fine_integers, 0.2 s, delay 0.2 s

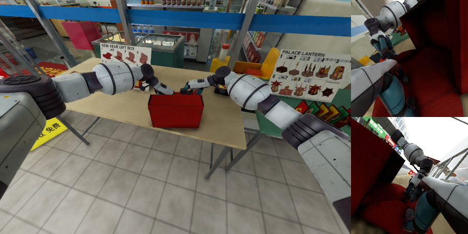R 834 -73 857, 2 43 -90, 2 90 43, 11, tips 25 36 131, 26 80 132, 9 54 88. L 832 58 802, -1 -2 -100, 2 100 -2, 30, tips 24 -24 133, 25 -94 135, 9 -55 93. Base. Head 0 48. Camera 225 0 1346, 67 0 -74, 0 -100 0
83381,-7343,85678,376,30541,6900,1118,2458,3561,13134,2648,8008,13205,862,5430,8847,83220,5780,80187,-324,-31354,281,3006,2438,-2374,13313,2454,-9375,13467,866,-5464,9260,0,0,0,3,8369

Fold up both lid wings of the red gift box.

83506,-5239,82151,361,30152,8445,688,2463,3954,13160,2639,7748,13327,862,5426,8441,83227,5718,78949,-325,-31346,-60,3531,2429,-2376,13327,2251,-10354,13940,867,-5466,9270,0,-13,-6,5,8366
